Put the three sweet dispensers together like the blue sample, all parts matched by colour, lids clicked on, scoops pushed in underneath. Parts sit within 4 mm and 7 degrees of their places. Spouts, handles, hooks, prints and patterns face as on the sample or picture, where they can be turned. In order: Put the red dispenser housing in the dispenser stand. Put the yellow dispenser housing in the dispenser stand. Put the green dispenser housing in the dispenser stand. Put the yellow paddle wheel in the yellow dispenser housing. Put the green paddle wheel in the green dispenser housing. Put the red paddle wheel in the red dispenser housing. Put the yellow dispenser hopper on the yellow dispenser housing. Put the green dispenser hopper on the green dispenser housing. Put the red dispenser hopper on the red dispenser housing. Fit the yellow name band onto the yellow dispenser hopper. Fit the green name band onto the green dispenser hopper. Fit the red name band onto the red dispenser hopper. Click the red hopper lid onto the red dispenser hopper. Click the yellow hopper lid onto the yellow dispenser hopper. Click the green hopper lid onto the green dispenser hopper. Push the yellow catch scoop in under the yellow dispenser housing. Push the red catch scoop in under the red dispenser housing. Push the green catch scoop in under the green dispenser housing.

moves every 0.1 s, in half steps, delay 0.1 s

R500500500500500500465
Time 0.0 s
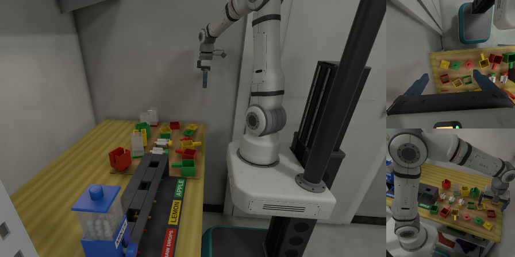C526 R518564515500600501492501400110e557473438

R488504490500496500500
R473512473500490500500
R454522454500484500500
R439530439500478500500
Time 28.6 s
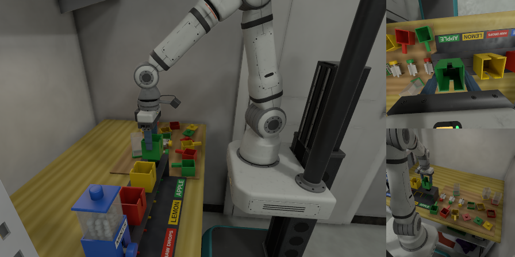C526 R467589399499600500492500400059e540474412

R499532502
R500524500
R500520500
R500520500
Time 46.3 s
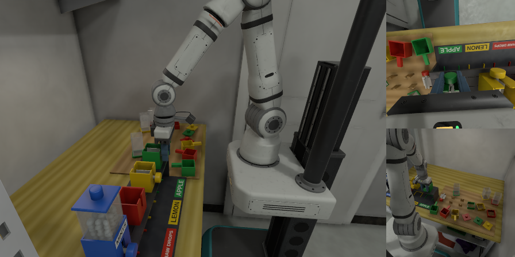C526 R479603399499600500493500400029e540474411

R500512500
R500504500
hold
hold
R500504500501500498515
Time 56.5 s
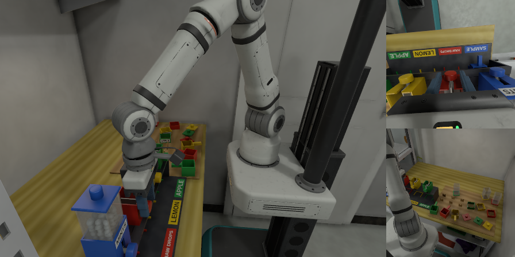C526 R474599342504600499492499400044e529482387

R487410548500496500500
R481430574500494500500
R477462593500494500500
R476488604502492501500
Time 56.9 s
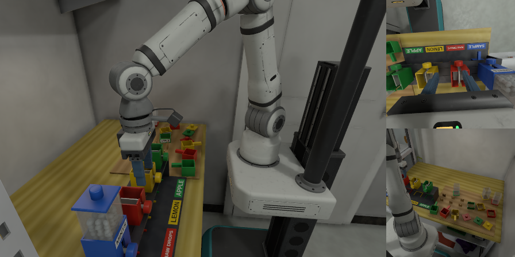C526 R472581352504600499495499400062e537477397

R475506607502492501500
R475512607500492500500
R474516609500492500500
R474516609502492501500
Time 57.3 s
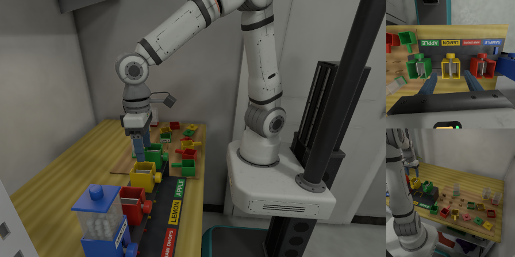C526 R466581377504600499501499400067e538475407

R475518607502492501500
R475518607501492503500
R472518609501492503500
R474516609502492501500
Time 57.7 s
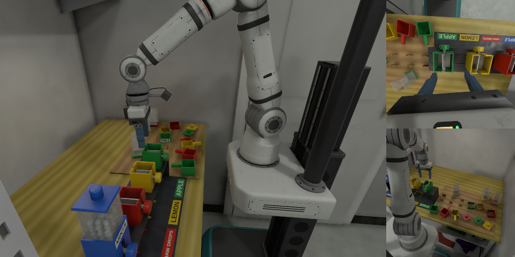C526 R462584397503600499506499400067e536475411

R474516609502492501500
R474516609499492502500
R473516607499492502500
R473518607502492501500
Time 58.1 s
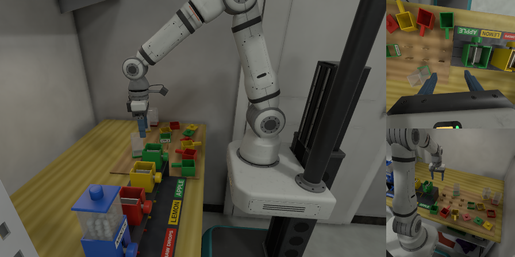C526 R456587420503600499512499401067e531477418

R473518607502492501500
R475516607501494503500
R474516609501494503500
R474516609502492501500
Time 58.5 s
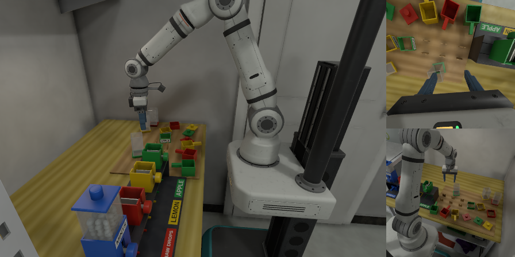C526 R451591443502600500518499402067e524480426

R473518607500492500500
R475516607499492502500
R475516607501492503500
R475516607502492501500
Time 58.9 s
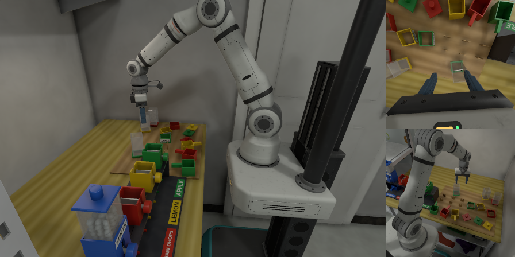C526 R445594466502600499523499403067e517486437

R473518607502492501500
R475516607501492503500
R475516607499492502500
R475516607499494502500
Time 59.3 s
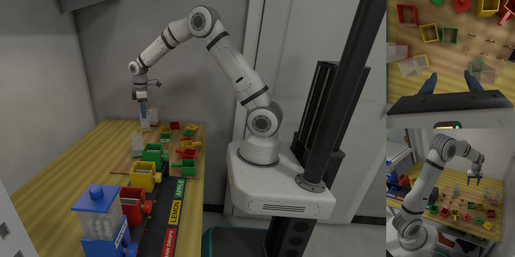C526 R440598489501600500529500404067e510494449

R475518605502494501500
R478514598502492501500
R482510578
R486508557501496503500
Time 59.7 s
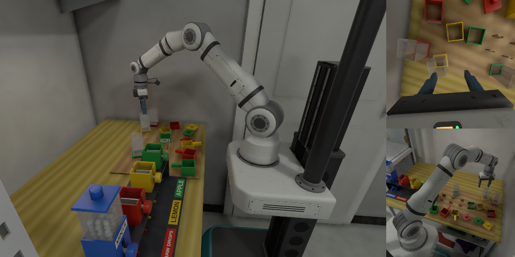C526 R435601511501600500534499406067e504507462

R494504527
R498500508
R500498500500500500500
hold
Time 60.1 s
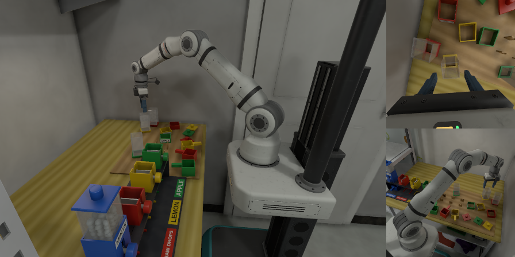C526 R433602519500600500536500407067e502512466

hold
R498518499500502500500
R496538499
R496546499500502500500
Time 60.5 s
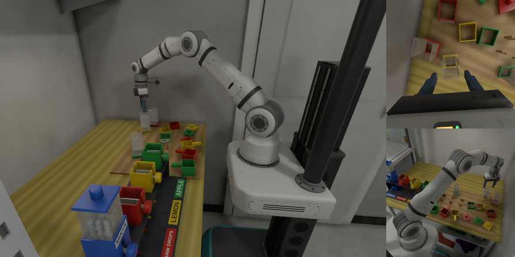C526 R433603519500600500536500407067e502512466

R498540499
R500534500
R500532500500500500495
R500522500
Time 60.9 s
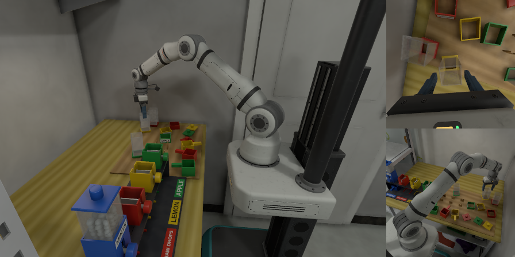C526 R432612518500600500535500406067e500516468

R500510500
R503504499500500500495
hold
R500500500500500500495
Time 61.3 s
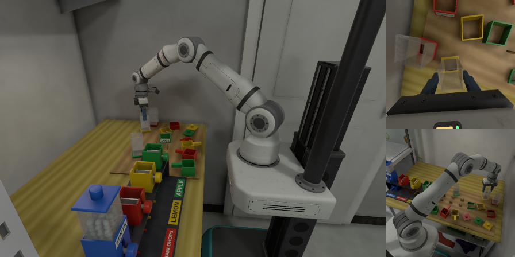C526 R432615518500600500535500406059e499517468

R500498500
R500498500500500500495
hold
R500494500500500500495
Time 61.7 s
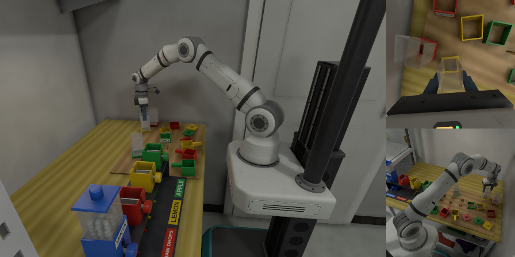C526 R432615518500600500535500406051e499517468

R501474498
R502446494
R504418480500502500500
R509406463500504500500
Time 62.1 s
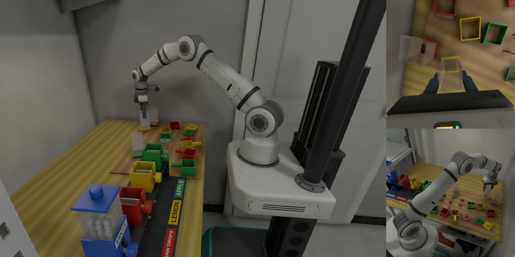C526 R432610518500600500535500406051e500515467

R514410443500506500500
R517424426500506500500
R519444412500508500500
R522458402501508498500
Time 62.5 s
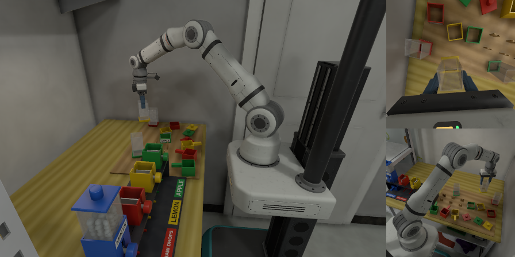C526 R435592507500600500531500405051e507501458

R522468396501508498500
R522472396498508499500
R524472396498510499500
R524472396498510499500
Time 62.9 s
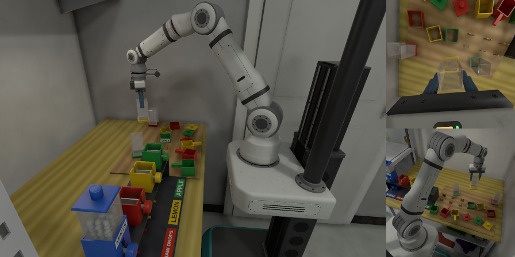C526 R439585485500600501525501403051e514490445

R523472394500508500500
R522474396500508500500
R524474396500508500500
R524474396498508499500
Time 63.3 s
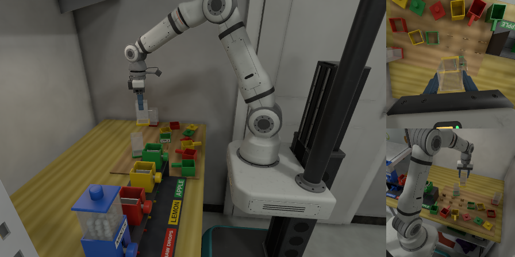C526 R445579460500600501518501402051e525480431

R523472394498508499500
R522472396498510499500
R524472396500510500500
R524472396500508500500
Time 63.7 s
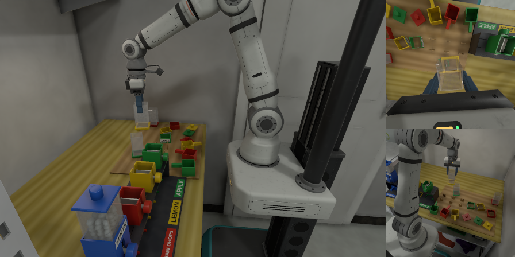C526 R449574441500600500512500401051e532477424

R522474396500508500500
R522474396498508499500
R522474396498510499500
R525472395498510499500
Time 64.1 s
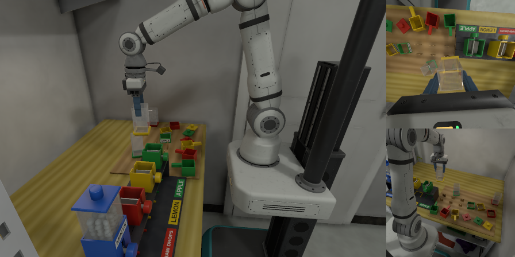C526 R455567416500600500505500400051e541473416

R523474394500508500500
R523474394500508500500
R522476396498508499500
R522480396498508499500
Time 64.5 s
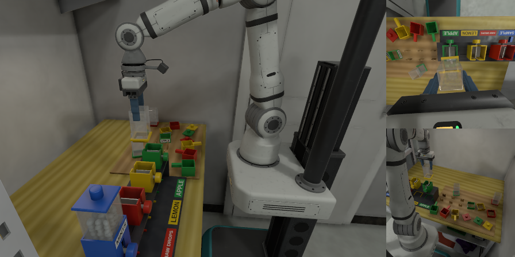C526 R459563396500600501499501400051e545473413

R522494398500508500500
R521510406500508500500
R514528435498506499500
R506536468
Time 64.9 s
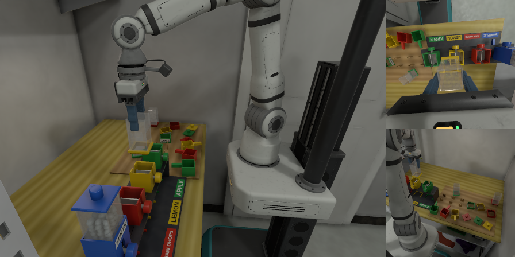C526 R465562373500600501493501400051e544473407

R501526490
hold
hold
hold
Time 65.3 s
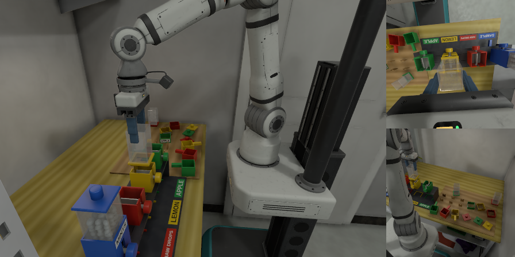C526 R465566371500600500492500400051e543473406

R499514502
R499528502
R499530502
R500524500
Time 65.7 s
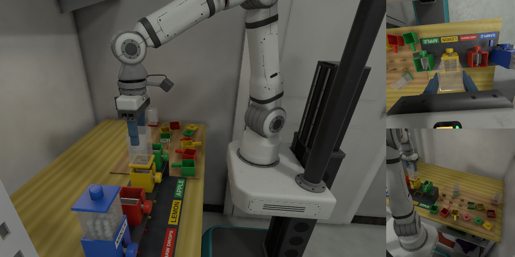C526 R465569371500600500492500400051e542474406

R500522500
R500522500
R500524500
R500530500
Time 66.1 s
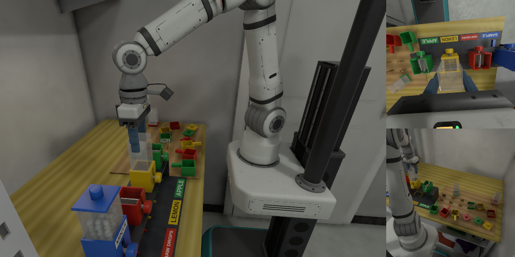C526 R465574371500600499492499400051e540474405

R498532499
hold
R500532500
hold
R500530500501500498490
R500516500
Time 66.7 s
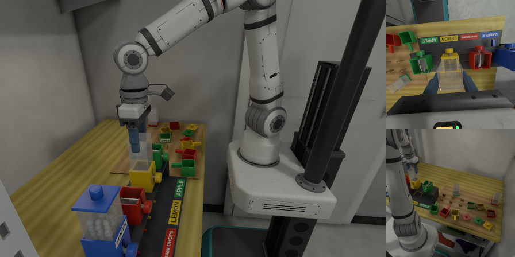C526 R465574371499600500492499400051e540474405

R500504500501500498515
R500502500
hold
R500500500
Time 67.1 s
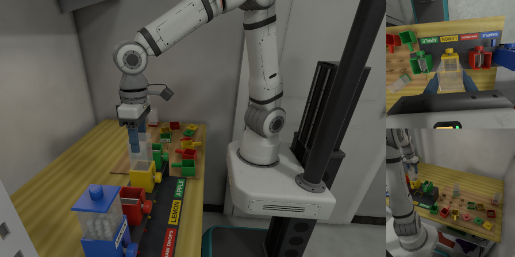C526 R465574371500600500492500400056e541474405

hold
hold
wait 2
R500474500
R499444502
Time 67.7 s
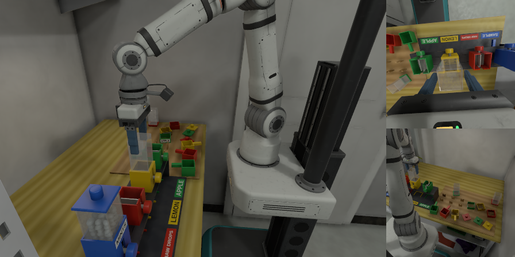C526 R465574371500600500492500400066e540474405

R497418510
R493414521500498500500
R482452551500494500500
R473500580500490500500
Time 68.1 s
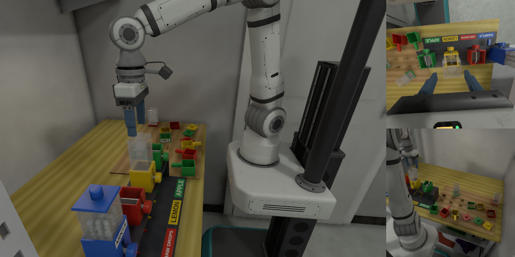C526 R464559373500600500493500400066e545473408

R469536593501488498500
R471550592501488498500
R472554590502490501500
R471556592502490501500
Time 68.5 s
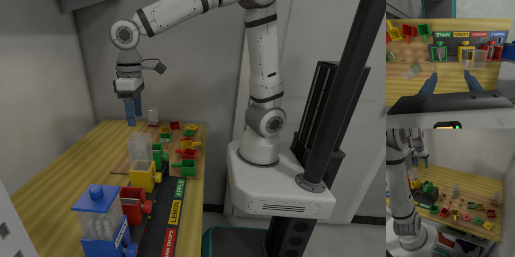C526 R458563391501600499501499400066e542473411

R469556591500488500500
R470556589500488500500
R472554590502490501500
R472554590502490501500
